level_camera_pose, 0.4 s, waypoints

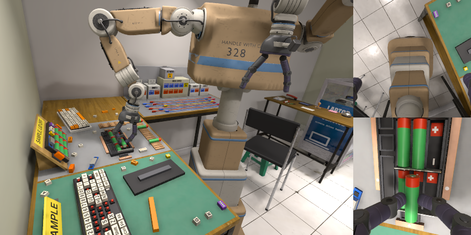R -193 437 723, -21 97 -12, 83 24 50, 11, tips 0 -15 145, 0 13 146. L 294 102 578, 0 100 0, -99 0 -10, 126, tips 0 75 146, 0 -74 147. Base. Camera 482, 4 38 92, 99 -11 0
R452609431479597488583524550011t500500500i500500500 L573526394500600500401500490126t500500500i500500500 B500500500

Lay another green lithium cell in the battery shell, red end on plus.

R452612431479597488583524550000t500513494i500480491 L573526395500600500401500490126
